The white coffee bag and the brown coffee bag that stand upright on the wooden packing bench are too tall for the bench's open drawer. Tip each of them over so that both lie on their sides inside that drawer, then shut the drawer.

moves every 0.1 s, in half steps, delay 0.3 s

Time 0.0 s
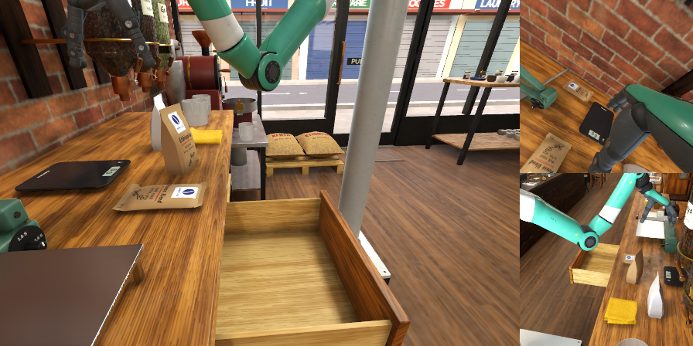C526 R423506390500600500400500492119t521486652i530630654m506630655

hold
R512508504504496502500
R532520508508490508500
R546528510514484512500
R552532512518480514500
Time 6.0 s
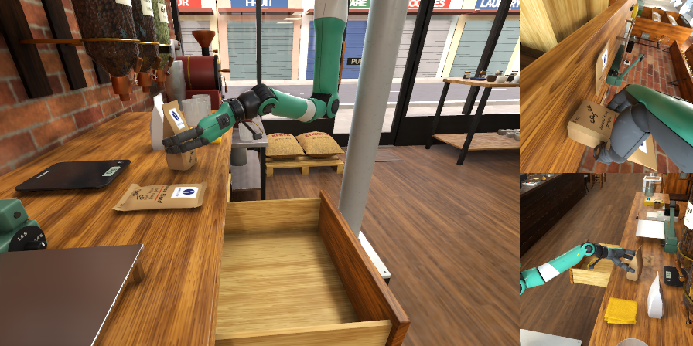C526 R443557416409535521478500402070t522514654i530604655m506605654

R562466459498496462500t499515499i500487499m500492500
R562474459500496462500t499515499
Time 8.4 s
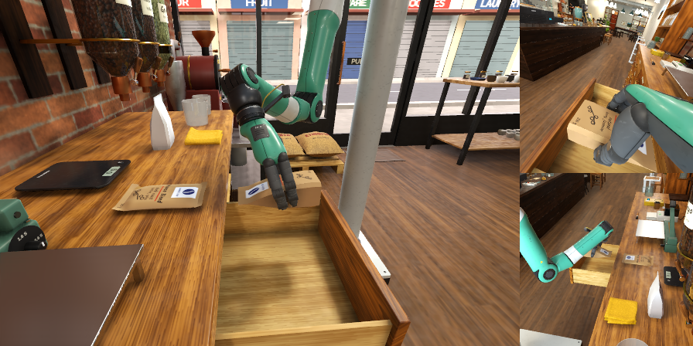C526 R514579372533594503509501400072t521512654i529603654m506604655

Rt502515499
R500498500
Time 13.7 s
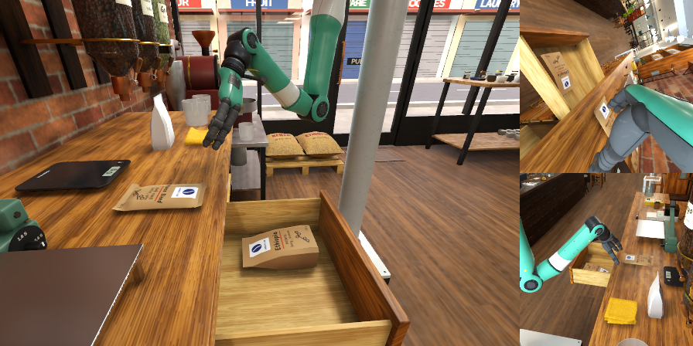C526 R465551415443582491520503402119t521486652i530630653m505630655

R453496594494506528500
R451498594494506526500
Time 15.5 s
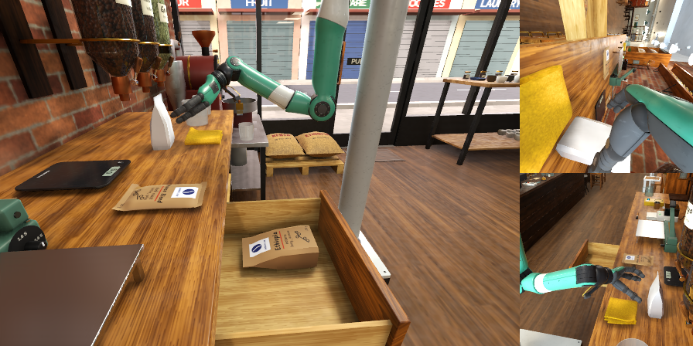C526 R429552469414550490512500401119t521486652i530630653m505631655

R452528494t500504501i500492501m500495500
R458524496t500507501i500491501m500493500
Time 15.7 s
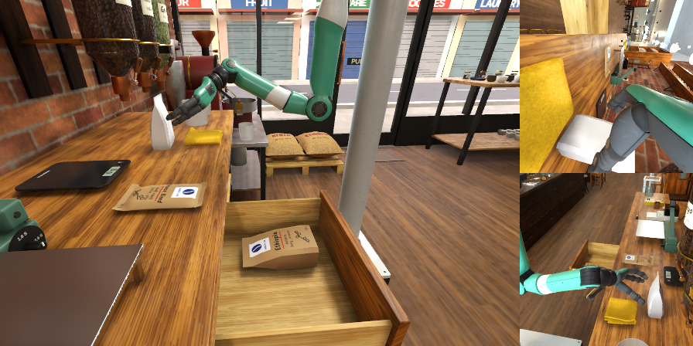C526 R423555468414550490512500401119t521486652i530630653m505630655

R466520496t500511501i500490500m500489500
R474514496t501512501i500488500m500488500
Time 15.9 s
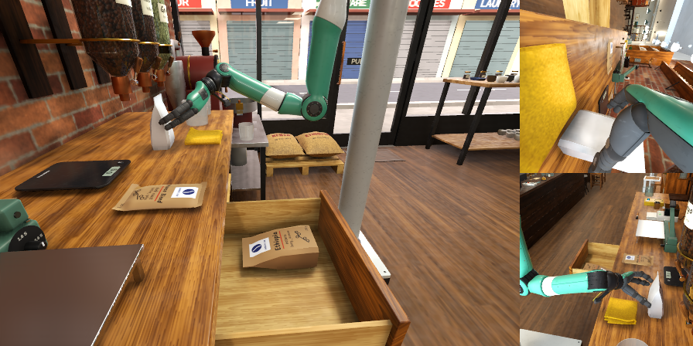C526 R417558468414550490512500401119t521487652i530626654m505629655

R486508498t501501501i500489500m500488500
Rt501496499i500499500m500501500
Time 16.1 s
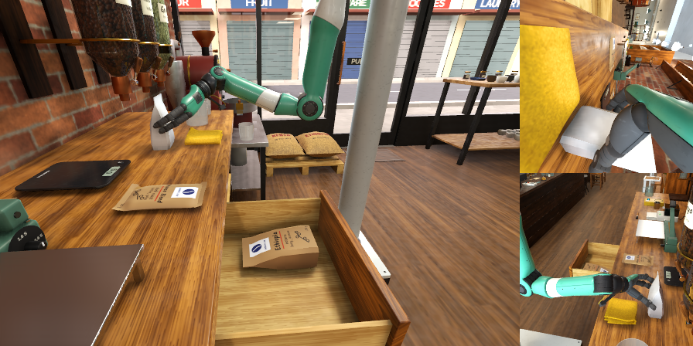C526 R413561467414550490512500401111t521491653i530620655m506624655

Rt500508502i500493501m500499500
R500500500t500526504i500485501m500495500
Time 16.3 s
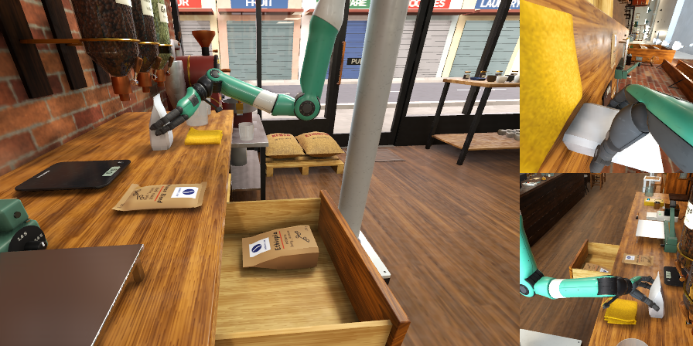C526 R410562467414550490512500401099t521496655i530616654m506617655

Rt501538503i500477500m501489499
Rt501534502i500476500
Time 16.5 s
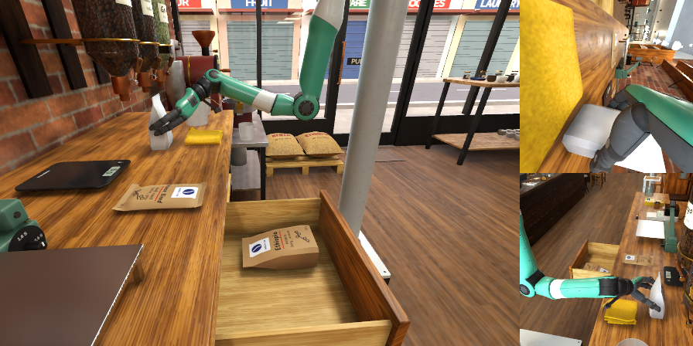C526 R410562467414550490512500401101t521494654i529613655m505616655

Rt502532500i500474499m500488499
Ri499474498m500488499
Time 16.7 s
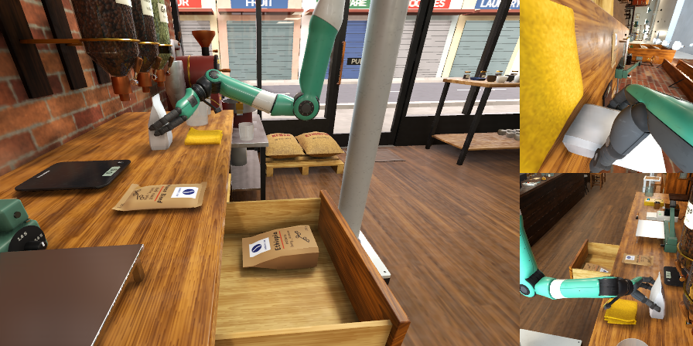C526 R410562467414550490512500401095t521498655i530613655m505615655

Rt501527498i499474498m500488499
Rt501528497i500475498m500489499
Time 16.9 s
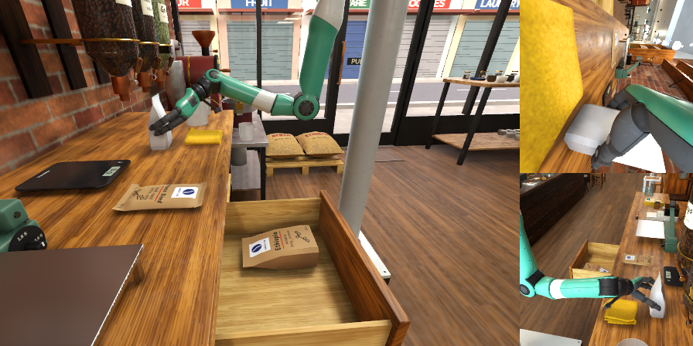C526 R410562467414550490512500401086t521505656i530611655m506612654

Rt501528497i500475498m500490499
R500496500t501527497i500479498m500491499
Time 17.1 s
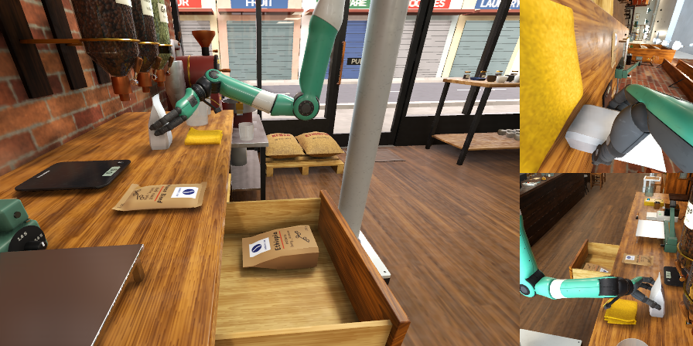C526 R410562467414550490512500401078t522509656i529606655m506607654

R508482498t501520498i500484498m500494499
R516464494t500514499i500488499m500496500
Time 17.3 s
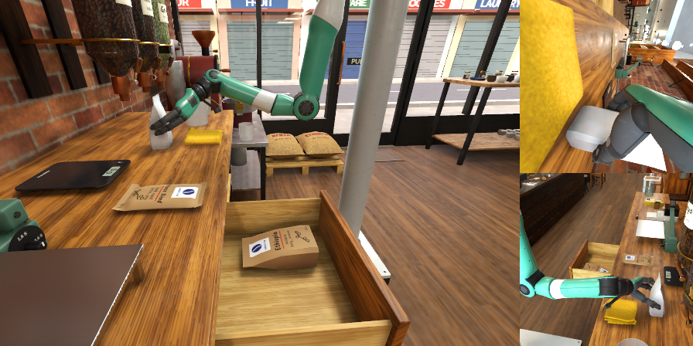C526 R410562467414550490512500401073t522510655i530603655m506604654

R522448482t500511499i499490499m500498500
R524438468t500509499m500499500
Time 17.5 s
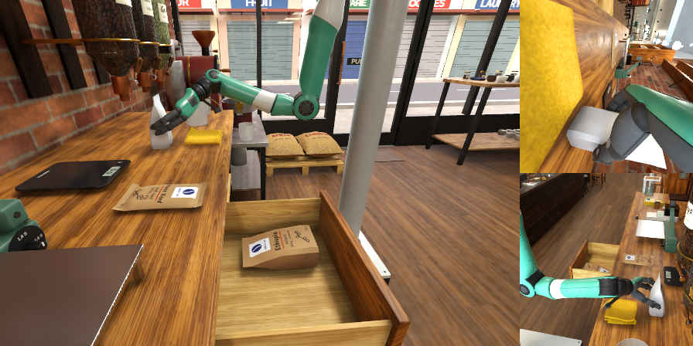C526 R410562467414551490512500401071t522511655i530602655m506603654

R532436448500500496500t500513498i499486498m500495499
R537440430500500490500i500487499
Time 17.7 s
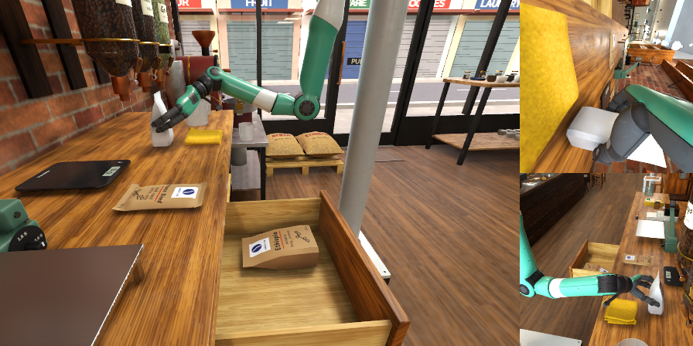C526 R412557466414551490512500401071t522511655i530601655m506603654

R545450418498502484500m500495500
R551462416498502480500
